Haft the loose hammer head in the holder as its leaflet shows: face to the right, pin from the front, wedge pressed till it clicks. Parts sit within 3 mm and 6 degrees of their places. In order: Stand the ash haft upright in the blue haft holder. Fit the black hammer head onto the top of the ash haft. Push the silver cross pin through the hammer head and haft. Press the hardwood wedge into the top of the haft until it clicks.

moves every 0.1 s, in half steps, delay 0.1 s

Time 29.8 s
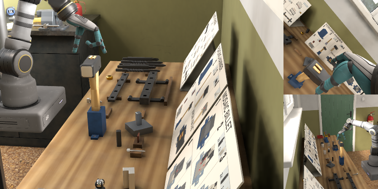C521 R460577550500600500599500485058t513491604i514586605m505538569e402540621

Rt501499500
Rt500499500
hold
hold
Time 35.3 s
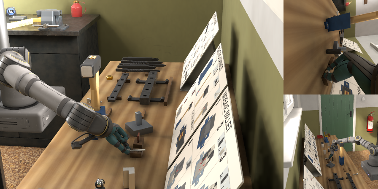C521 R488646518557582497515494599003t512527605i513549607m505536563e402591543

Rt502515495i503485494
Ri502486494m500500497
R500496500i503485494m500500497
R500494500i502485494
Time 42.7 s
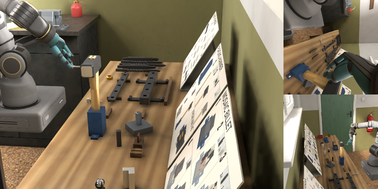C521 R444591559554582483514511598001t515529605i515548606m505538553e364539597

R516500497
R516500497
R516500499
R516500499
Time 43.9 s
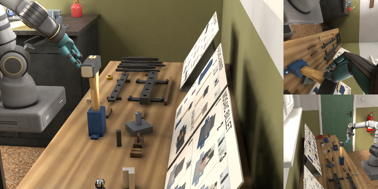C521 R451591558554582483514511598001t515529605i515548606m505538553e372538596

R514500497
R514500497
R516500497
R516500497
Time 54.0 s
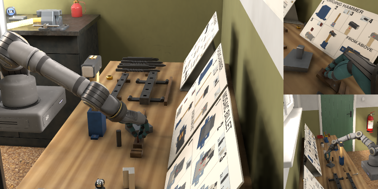C521 R496641534505593537600495498000t513532605i518544606m504545604e402575549

R500492500i500484494
R500486500
R500480500i502483493
R500472500
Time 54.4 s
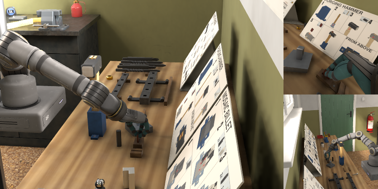C521 R496640534505593537600495498000t512533604i514544606m503544604e402574549

R500466500
R502468500i498488494
R502474500i497490495
R500484500
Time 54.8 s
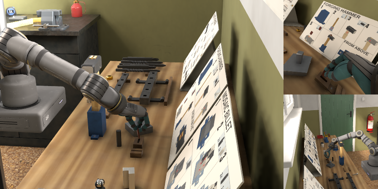C521 R496635533505593537600495498000t512532605i521541605m503546605e401572550

hold
hold
hold
R502490502500500504500t504520492i497487495m501494497
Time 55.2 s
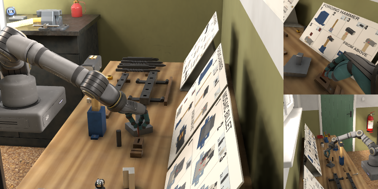C521 R496633534505593537600495498000t512532604i519543606m503546605e401571550

R503478506501498508500
R503454510501498514500
R501434516504498520500i502484493
R494408521504500520500
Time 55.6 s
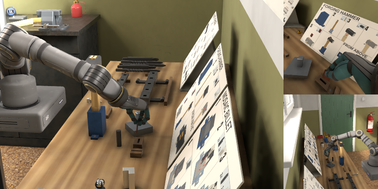C521 R496628535500593538600500499000t512533604i514544606m504545604e403570551

R484390527503500516500
R471376531i498486494
R459370536500500500500
R449368537499500492500
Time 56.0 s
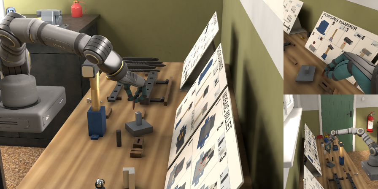C521 R493610539493592539600508499000t513532604i522542606m505546605e403562557

R443370537499498486500i494489495m499492496
R441374537500498482500
R439382537500498482500
R441396535500500482500t506521491
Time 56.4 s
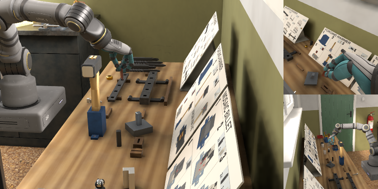C521 R483587545500592538600500499000t511532605i523541605m503546605e392551565

R443412533499500484500
R446432529501500488500t502514494m501493497e457466566
R450448524501500490500
R458466522501498492500
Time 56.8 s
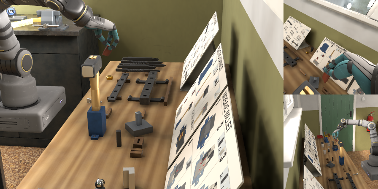C521 R474573551509592537600491499000t513539603i521537604m503545605e382543576

R463478517t502514494i495492496
R467486513500500496500
R471490511
R475496510502500498500t502514493
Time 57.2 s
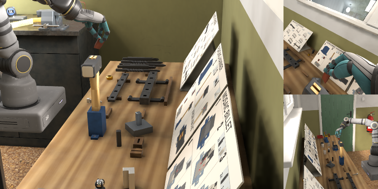C521 R467569554512592537599487499000t513539603i521538604m503546605e378540584

R479500510502498498500
R483504508
R486508505500500498500
R492514503
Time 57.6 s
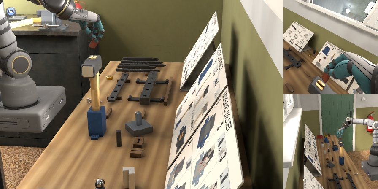C521 R463569555513592538599486499000t513540603i521538604m503546605e374539587

R496516502
R500514500
R502510500
hold
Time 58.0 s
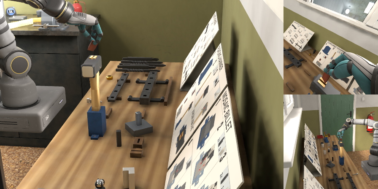C521 R462571556514592538599485499000t513540603i521538604m503546605e372540587

hold
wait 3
R500500500502496498500
R500500498502494496500
R500500498503486490500e499506484
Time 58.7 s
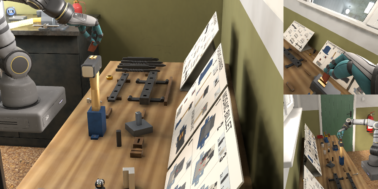C521 R462572556514592538599485499000t513540603i521538604m503546605e372540587

R498502496505480486500
R498502496506474479500
R495502494508470477500
R495502494508468475500
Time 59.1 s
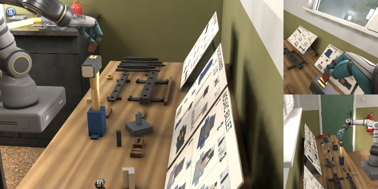C521 R462572556517589542597477509000t513540603i521538604m503546605e371542583

R497504494508468475500
R497504494508468475500
R498504496508466475500
R498502496508466475500
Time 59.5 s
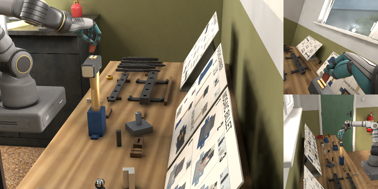C521 R461572555521584549589463526000t513540603i521538604m503546605e369548572

R498504496508466475500i496493497
R497504494508468475500
R497504494508468475500
R498504496506470477500
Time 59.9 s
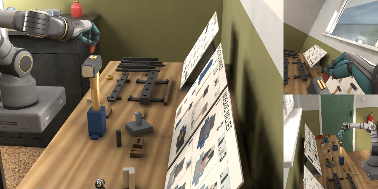C521 R461572554522579558576449540000t513540603i521538604m503546605e370555561

R498504496506474481500
R498502498505480486500
R500500498503486490500
hold
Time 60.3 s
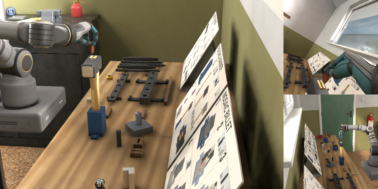C521 R460573554522573564562439549000t513540603i521538604m503546605e373562555

hold
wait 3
R500502500
R502504502
R502506502502498500500
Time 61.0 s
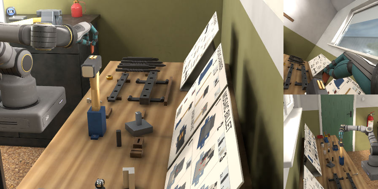C521 R460573554522573565558437551000t513540603i521538604m503546605e374563553

R502510502
R502512502
R502514502
R502514500
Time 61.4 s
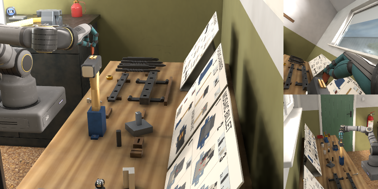C521 R460574554521572566558436551000t513540603i521538604m503546605e374564553

R500514500
R500514500
R500514500
R502514500
